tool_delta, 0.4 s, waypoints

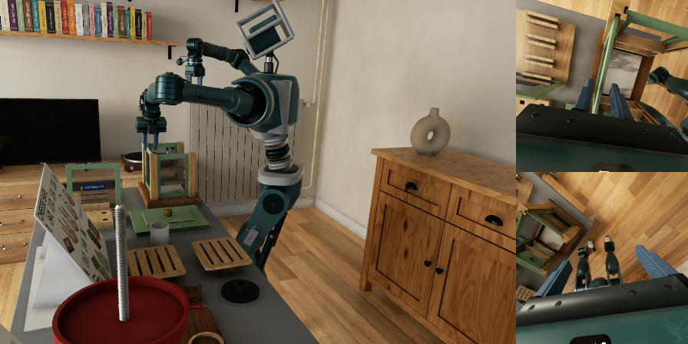R -282 172 1886, 0 100 0, 24 0 97, 110. L -410 365 1582, -12 96 26, 92 1 40, 28. Base. Camera 593, 2 27 96, 100 -6 0

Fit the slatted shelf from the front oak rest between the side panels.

R500500500 L507500476500499501500 B499500500
